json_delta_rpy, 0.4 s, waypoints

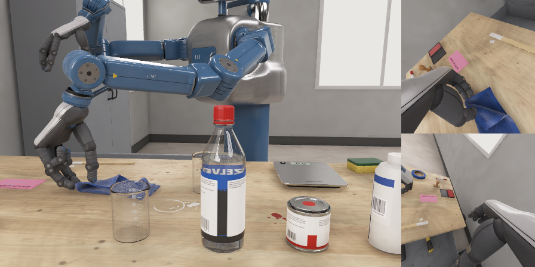R 777 -64 1225, 0 0 -100, 100 0 0, 136, tips 21 -15 175, 30 148 177, 6 149 178, -18 150 173, -40 147 146. L 924 406 937, -20 25 -95, -60 73 32, 34, tips 21 -39 177, 34 -94 178, 9 -94 178, -14 -57 94, -31 -56 83. Camera 1197 1218 1199, -62 -76 -18, -77 63 0

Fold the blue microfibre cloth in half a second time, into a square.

{"right": {"position": {"x": 0.2, "y": 0.7, "z": 0.2}, "rotation": {"roll": 0.1, "pitch": -0.1, "yaw": 0.0}}, "left": {"position": {"x": 9.5, "y": -19.7, "z": 6.9}, "rotation": {"roll": -10.2, "pitch": -8.0, "yaw": 0.6}, "thumb": {"thumb_x": -0.2, "thumb_y": 0.3, "thumb_z": 0.1}, "index": {"index_x": 0.2, "index_y": -0.1, "index_z": -0.1}, "middle": {"middle_x": 0.1, "middle_y": -0.3, "middle_z": 0.1}, "ring": {"ring_x": -0.4, "ring_y": -0.3, "ring_z": -0.8}, "little": {"little_x": 0.9, "little_y": 0.0, "little_z": 2.3}}}
